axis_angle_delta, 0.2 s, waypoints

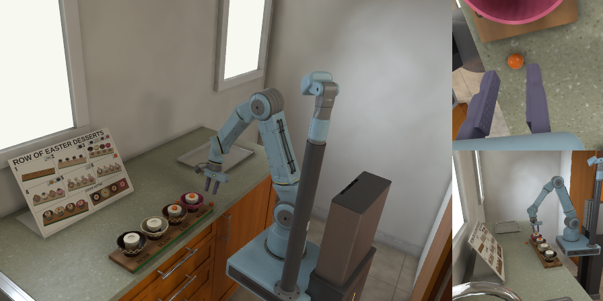R 429 57 73, -4 34 -94, 100 10 0, 29. Base. Camera -422 1034 884, 56 -71 -43, -76 -64 7

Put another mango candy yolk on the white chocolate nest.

position: 0.0 -0.2 -0.9; rotation: -0.86 -0.07 0.50 0.2
base: 0.0 0.0 0.0
